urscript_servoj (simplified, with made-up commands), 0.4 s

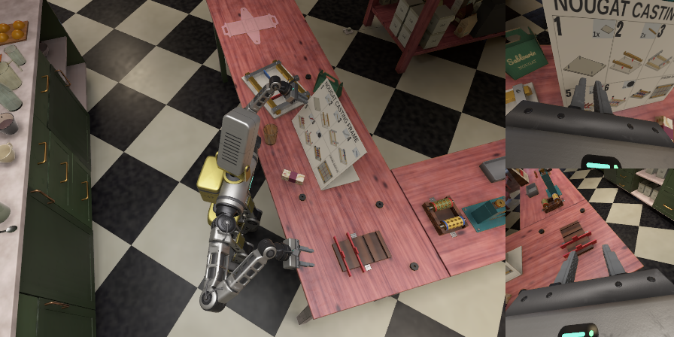R joints 65 83 -38 138 -111 67 45, 434 -267 1216, 83 18 -53, 21 -98 0, 46. L joints -35 48 90 115 -98 89 -12, 267 590 1176, 81 13 -58, 16 -99 0, 15. Torso joints 473. Base. Camera 333 -632 2547, -15 47 -87, 97 25 -3
right: servoj([1.1331, 1.4571, -0.6561, 2.4079, -1.9377, 1.1769, 0.7929])
right: rq_move(148)
left: servoj([-0.6032, 0.8426, 1.5671, 2.0001, -1.7070, 1.5458, -0.2056])
left: rq_move(219)
set_torso([0.473])
set_base([0.000, 0.000, 0.0000])

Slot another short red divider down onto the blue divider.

right: servoj([1.1329, 1.4578, -0.6561, 2.4077, -1.9372, 1.1757, 0.7925])
left: servoj([-0.5576, 0.9384, 1.5191, 2.1731, -1.5649, 1.5729, -0.0537])
